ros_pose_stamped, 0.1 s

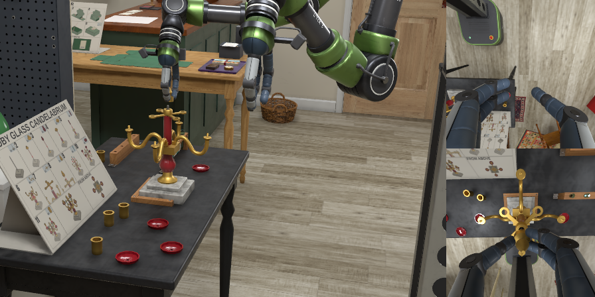R 661 -10 1039, 0 0 -100, 6 -100 0, 14, tips 0 -16 144, 12 16 146, -12 15 145. L 342 524 1186, 1 -3 -100, 9 100 -3, 34, tips 0 26 146, 12 -25 146, -12 -25 147. Base. Camera 170 1724 1491, 18 -93 -32, -98 -20 3
right_pose: {position: {x: 0.6612, y: -0.0095, z: 1.0393}, orientation: {x: -1.000, y: -0.030, z: 0.001, w: 0.000}}
right_gripper: {position: 0.0144}
right_thumb: {thumb_x: 0.0000, thumb_y: -0.0160, thumb_z: 0.1437}
right_index: {index_x: 0.0115, index_y: 0.0157, index_z: 0.1456}
right_middle: {middle_x: -0.0115, middle_y: 0.0152, middle_z: 0.1454}
left_pose: {position: {x: 0.3424, y: 0.5240, z: 1.1860}, orientation: {x: 0.045, y: 0.999, z: -0.014, w: 0.007}}
left_gripper: {position: 0.0340}
left_thumb: {thumb_x: 0.0000, thumb_y: 0.0259, thumb_z: 0.1456}
left_index: {index_x: 0.0115, index_y: -0.0252, index_z: 0.1465}
left_middle: {middle_x: -0.0115, middle_y: -0.0251, middle_z: 0.1467}
base: {forward: 0.0000, left: 0.0000, turn_left: 0.000}

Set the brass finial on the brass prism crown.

right_pose: {position: {x: 0.6638, y: -0.0096, z: 1.0320}, orientation: {x: -0.999, y: -0.030, z: -0.006, w: -0.022}}
right_gripper: {position: 0.0005}
right_thumb: {thumb_x: 0.0000, thumb_y: -0.0029, thumb_z: 0.1385}
right_index: {index_x: 0.0115, index_y: 0.0050, index_z: 0.1417}
right_middle: {middle_x: -0.0115, middle_y: 0.0026, middle_z: 0.1400}
left_pose: {position: {x: 0.3424, y: 0.5239, z: 1.1861}, orientation: {x: 0.045, y: 0.999, z: -0.014, w: 0.007}}
left_gripper: {position: 0.0341}
left_thumb: {thumb_x: 0.0000, thumb_y: 0.0261, thumb_z: 0.1456}
left_index: {index_x: 0.0115, index_y: -0.0257, index_z: 0.1466}
left_middle: {middle_x: -0.0115, middle_y: -0.0260, middle_z: 0.1466}
base: {forward: 0.0002, left: -0.0001, turn_left: 0.000}
